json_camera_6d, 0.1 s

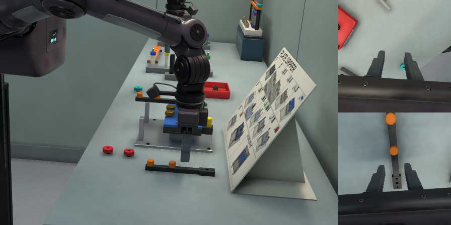R 39 98 1216, -6 95 31, 6 -31 95, 36. L 13 -219 1748, -6 95 32, -83 13 -55, 36. Base. Camera 525, 6 -95 -32
{"right": {"position": [0.039, 0.098, 1.216], "rotation": [-0.996, -0.076, 0.037, 0.058, -0.309, 0.949], "gripper": 0.036}, "left": {"position": [0.013, -0.219, 1.748], "rotation": [0.562, 0.295, -0.773, -0.825, 0.130, -0.550], "gripper": 0.036}, "base": [0.000, 0.000, 0.000]}

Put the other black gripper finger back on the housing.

{"right": {"position": [0.039, 0.114, 1.223], "rotation": [-0.996, -0.076, 0.036, 0.058, -0.309, 0.949], "gripper": 0.036}, "left": {"position": [0.013, -0.219, 1.747], "rotation": [0.562, 0.295, -0.773, -0.825, 0.130, -0.550], "gripper": 0.036}, "base": [0.000, 0.000, 0.000]}
